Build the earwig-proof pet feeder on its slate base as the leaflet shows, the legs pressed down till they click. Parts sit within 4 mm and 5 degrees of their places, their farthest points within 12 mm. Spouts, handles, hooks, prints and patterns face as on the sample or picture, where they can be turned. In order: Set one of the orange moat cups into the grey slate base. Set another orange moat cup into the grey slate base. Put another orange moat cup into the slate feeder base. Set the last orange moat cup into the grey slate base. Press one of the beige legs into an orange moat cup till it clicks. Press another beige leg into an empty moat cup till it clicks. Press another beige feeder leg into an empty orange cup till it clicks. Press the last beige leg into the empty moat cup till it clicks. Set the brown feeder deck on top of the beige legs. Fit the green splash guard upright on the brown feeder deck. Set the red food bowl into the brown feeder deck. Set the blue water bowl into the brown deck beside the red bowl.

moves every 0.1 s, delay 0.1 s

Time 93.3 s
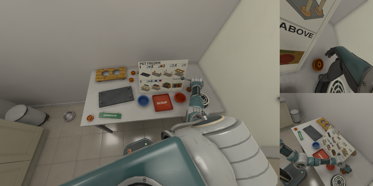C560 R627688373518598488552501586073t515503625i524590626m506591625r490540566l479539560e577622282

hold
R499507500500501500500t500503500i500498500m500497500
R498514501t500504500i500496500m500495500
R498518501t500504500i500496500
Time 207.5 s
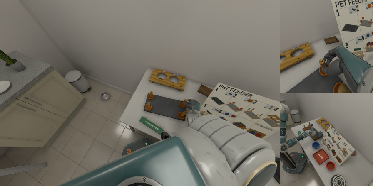C560 R592661322477572565593498535015t518531624i524566626m505557623r490543556l478542551e562620201

Rt497482500i500514499m501521501r500498507l501498505
Rt498488500l500499503
Rt499495500r500500503
Rr500500502l500500502
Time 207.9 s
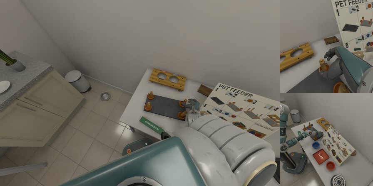C560 R592661322477572565594498535050t516514624i524580625m506578625r490541562l479540556e562620201

Rr500500502
hold
Rr500500502l500500502
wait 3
R499495500l501499501
R499486500
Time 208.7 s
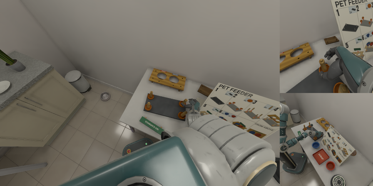C560 R592662322477572565594498535054t515512624i524581625m506581625r490541566l478540559e562620201

R500475505e514496501
R500468512e528495507
R502471526e544496520
R504482541e544505538
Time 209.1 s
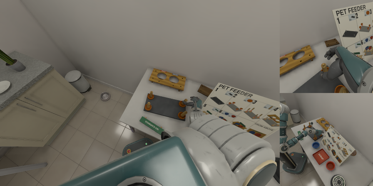C560 R592653324477572565594498535054t515512624i524581625m506581625r490541566l479539560e567619202

R505495553498502499500e525519555
R503503557496506499500e505527565
R501507555493510498500e493528570
R501508552491513498500e488524574
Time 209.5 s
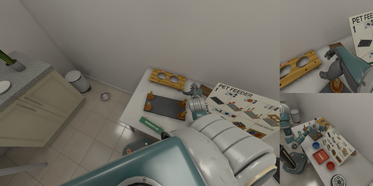C560 R593650342480574564595498532054t515512624i524581625m506581625r490541566l479539560e577625220

R500508550490515498500e485519577
R498508550489516498500e482511578
R494508549488516498500e479504579
R489508548488516499500e475497578
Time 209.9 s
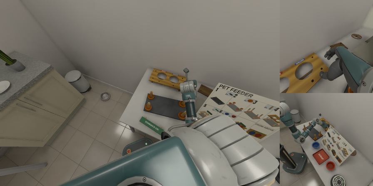C560 R595654362493582556599499513054t515512624i524581625m506581625r490541566l479539560e572632250

R482508545489516500500e472491575
R475507542489516501500
R467507535489516502500
R460506527489516502500
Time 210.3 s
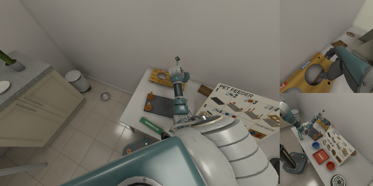C560 R589658379505590542600499491054t515513624i524581625m506581625r490541566l479539560e560630279

R458510520490515503500
R462515516491514503500
R473520511492512503500
R486522505495508502500
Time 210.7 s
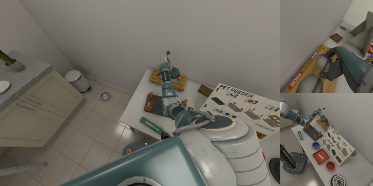C560 R574663388509596528595500470054t515512624i524581625m506581625r490541566l479539560e546620299

R496517500
R500509497499501501500
hold
R500499498500500500500
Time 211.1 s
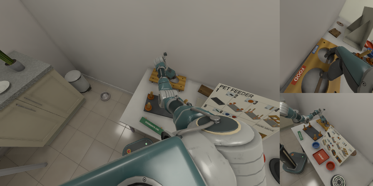C560 R570670390509597522593500463054t515512624i524581625m506581625r490541566l479539560e542615305

hold
R499500499t500503500i500497500m500497500
R499505498t500505500i500495500m500495500
R499510497i500495500
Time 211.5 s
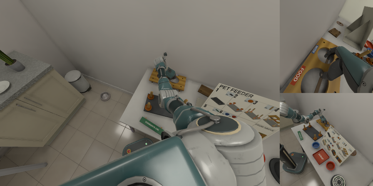C560 R571670390509597522593500463053t515513624i524581625m506580625r490541566l479539560e542615305

R499513497t499504500i500495500m500495500
R499511498t499504500i500496500m500495500
R499507498t500504500i500495500m500495500
R500504498t500504500i500496500m500495500
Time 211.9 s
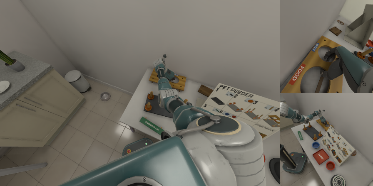C560 R570675389509597522593500463041t515518624i524575625m506574625r490541566l479539560e542615305

R500502498t500504500i500496500m500495500
Rt500504500i500496500m500495500
Rt500504500i500496500m500495500
Rt500504500i500496500m500495500
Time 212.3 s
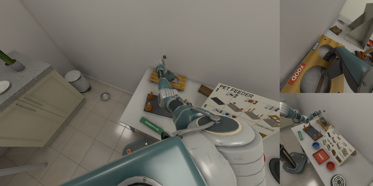C560 R570676389509597522593500463031t515523624i524570625m506568625r490541566l479539560e542615306

Rt500504500i500496500m500501500
Rt500499500i500496500
Ri500496501
Rt500499500i500496500
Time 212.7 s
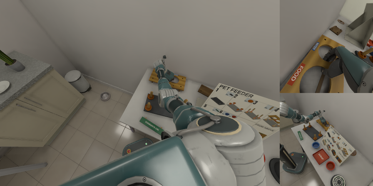C560 R570676389509597522593500463026t515525625i524565625m506567625r490541566l479539560e542615306

Rt500507499i499498499m500497499l500500499
Rt501517496i499495497m500492497r500500497l500500498
Rt502524493i498491497m499489496l501500497
Ri499490497r500500497
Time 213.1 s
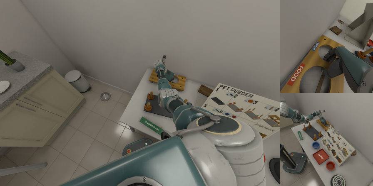C560 R570676389509597522593500463023t515526624i524563625m507566625r490541566l479539559e542615305

Rm499490497r500500497l501501497
R500498497r500500497
R500497496r500500497l500500498
Rm500490496r500500497l500500498
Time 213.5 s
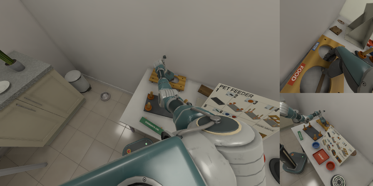C560 R570676389509597522593500463022t515528624i524563625m506565625r490541562l479540556e542615305

hold
Rr500501497l500501498
hold
R499495499
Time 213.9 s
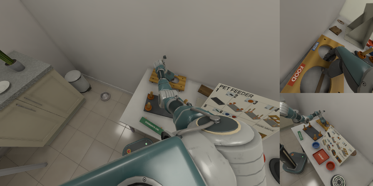C560 R570676388509597522593500463021t515528624i524563625m507565625r490541559l479540553e542615305

R499487499t501517495i498492498m499492497r499501498l500501498
R499476498t501518494i498492497m499491496
R499463496t501520494i498491497m499490496
R497453491500499500500t502522493i499490496m499489495r500501499l500501500
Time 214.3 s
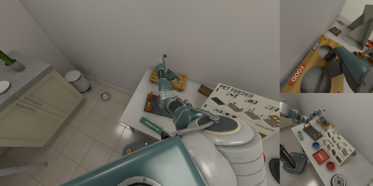C560 R570672388509597522593500463022t515528624i523563625m506566625r490542556l478541551e542616304

R493452479500498500500t502524492i499489496m500488495
R490459469500495499500
R490474469500489499500e510520471
R493485477500483500500m499488495
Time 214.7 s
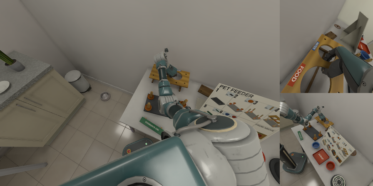C560 R568655382508597522594500466021t515528624i523562625m507565625r490543556l478542551e542622297

R496494483500480500500
R496496486500480500500
R496497486500480500500
R496497486500479500500
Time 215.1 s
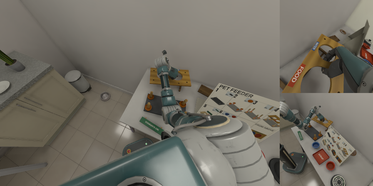C560 R566651374503597524600500491021t514528624i523562625m507565625r490543556l478542551e548628286

R496497485500479500500
R496496485500479500500
R497496486500480500500e523505477
R497497486500480500500e524503477
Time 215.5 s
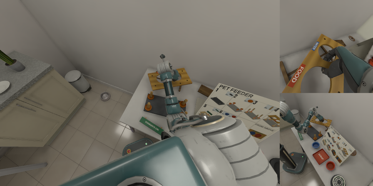C560 R564650369495597523598500520021t514528624i523562625m507565625r490543556l478542551e555632276

R497497486500480500500e523501477
R496497485500480500500t504525492i499490497e522500477
R496496485501480500500
R496497486500479500500
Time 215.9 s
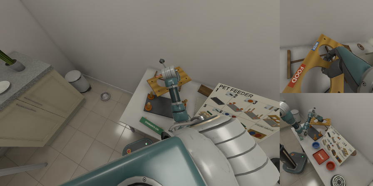C560 R563650364489597521589500546021t514528624i523562625m507565625r490543556l478542551e564633266

R497496486500479500500
R498497486500480500500
R498496485500480500500
R497497485500480500500
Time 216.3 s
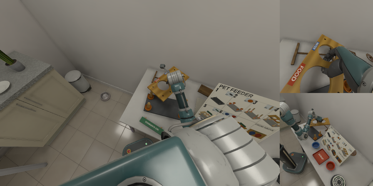C560 R561649359484597517572500569021t515528624i524563625m507565625r490543556l478542551e573631258

R497496486500480500500
R497497486500480500500e528486484
R497496486501480500500
R497497486501479500500
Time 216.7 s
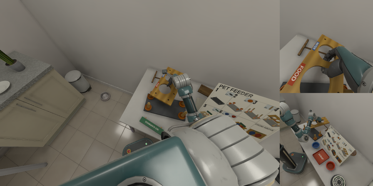C560 R560648354480597512550500587021t515528624i524563625m507565625r490543556l478542551e583627251

R497497486500479500500
R498496486500480500500
R498496486500480500500
R498496486500480500500
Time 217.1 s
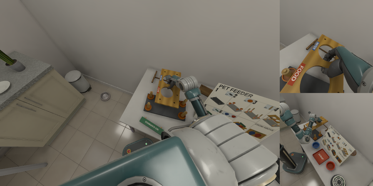C560 R559647348477597506523500597021t516528624i524563625m507565625r490543556l478542551e593621246

R497497486500480500500
R497497486500480500500
R497497486500480500500t501524492
R498496487500480500500
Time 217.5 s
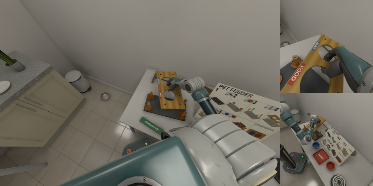C560 R558647343476597499495500600021t516528624i524563625m507565625r490543556l478542551e602613244

R498496486500479500500
R498496487500479500500
R497497486500480500500
R496498487500480500500
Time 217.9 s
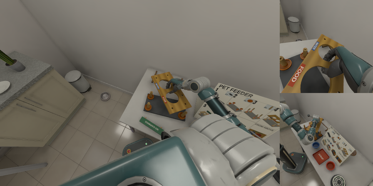C560 R557645337478597492467500594021t515528624i524563625m507566625r490543556l478542551e609605244

R496497486500480500500t503524492m499487494
R497497486500480500500
R497497486500480500500
R497498486500479500500
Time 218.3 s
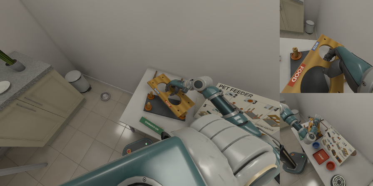C560 R556645332480597486442500582021t515528624i524563625m506565625r490543556l478542551e613599245

R496498486500479500500
R496499486500479500500
R496499486500480499500
R497500486500480499500
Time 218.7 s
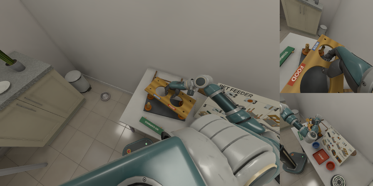C560 R555645326485597481421500562021t515528624i524563625m506565625r490543556l478542551e615596248

R497501486500480500500
R496503486499480500500
R497508490500483500500
R498512494500487500500
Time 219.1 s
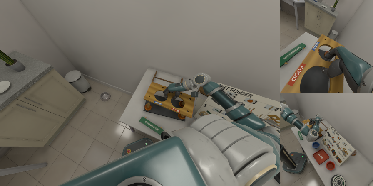C560 R554645321491597477407500537021t515528624i524563625m506565625r490543556l478542551e616594252

R499510496500493500500
hold
hold
hold
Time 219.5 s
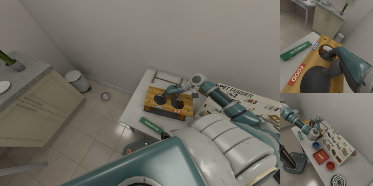C560 R554649319494597476403500526021t515528624i524563625m506565625r490543556l478542551e616594255

hold
R499499500
R498500500t502525491i499491497
hold
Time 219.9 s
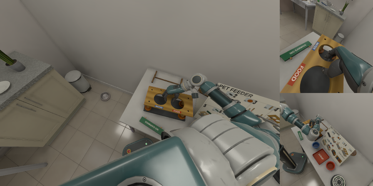C560 R554649319493597476403500526021t515528624i524563625m506565625r490543556l478542551e616594255

hold
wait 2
R500501500501499499500
R500503500
R500505500502500499500
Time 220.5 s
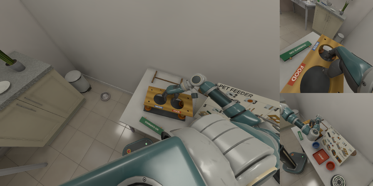C560 R554650319494597477403500526021t515528624i524563625m506566625r490543556l478542551e616594255

R500505500
R500505499501500499500
R499504499
R499505499
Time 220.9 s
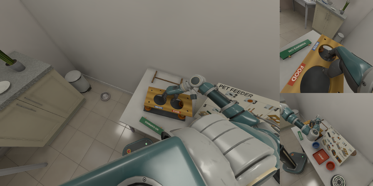C560 R554652320495597478403501526021t515528624i524563625m506566625r490543556l478542551e615595255

R499505499
R500505499
R500505499
hold
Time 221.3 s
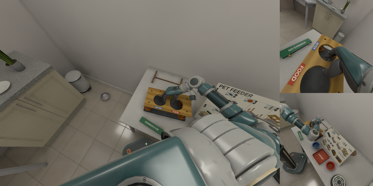C560 R554654320495597478403501525021t515528624i524563625m506566625r490543556l478542551e615596255

hold
R499499499
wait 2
R499500499t500512497i499495499m500493497
R499501499t501500500i500499500m500499500
Rt500499500i500501500m500501500
R499499499t500499500i500502500m500502500
R499491499t500499500i500503500m500502500
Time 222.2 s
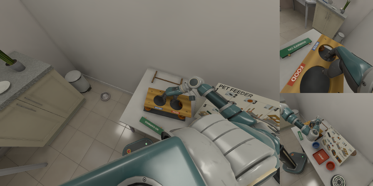C560 R554656320495598478403501525025t515526624i524564625m507567625r490543556l478542551e615596255

R498481498500499500500t500498500i500503500m500503500
R494473493501493500500t500492500i500509500m500508500r500500503l501498502
R488472486502486500500t500487500i500514500m500513500r500499503l500499503
R482479480503482500500t500484500i500518500m500517500r500498507l501498506
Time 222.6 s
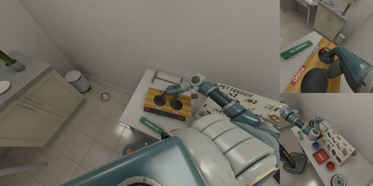C560 R553648318496598479402501520035t515521624i524571625m507573625r490542557l478541552e616594255

R478489475503481499500t500487500i500514500r500499504l500499504
R476497472503480500500
R476500472504480500500r500500502l500500502
R476503471504480501500
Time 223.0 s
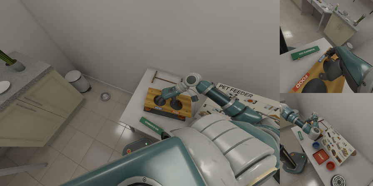C560 R545644309502599483400501493065t515507625i524587625m507587625r490541562l478540557e617591258

R476505471503480501500r500500502
R477507471503480501500r500500502l501500501
R478509472503480501500
R479511472503480501500l501500501
